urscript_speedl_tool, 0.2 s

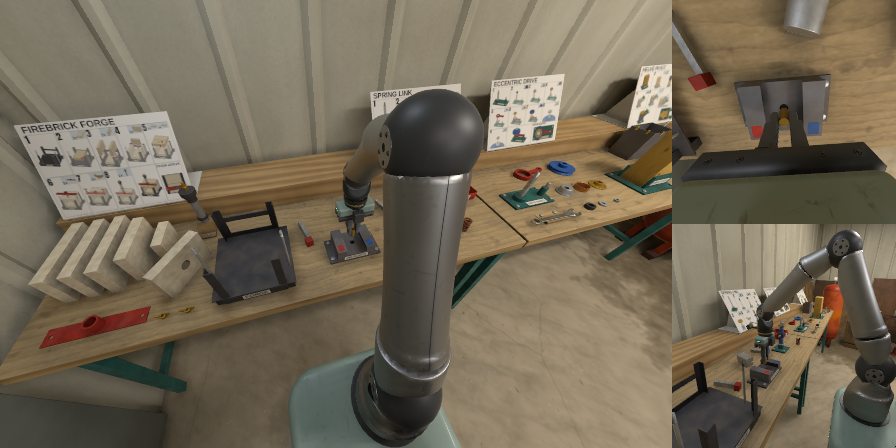R 56 562 502, 0 100 0, 96 0 28, 14. Camera 655, 0 73 68, 100 0 0

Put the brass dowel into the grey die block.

speedl(in_tool([-0.019, -0.002, 0.093, 0.00, 0.00, 0.00]), a=5)
rq_move(255)
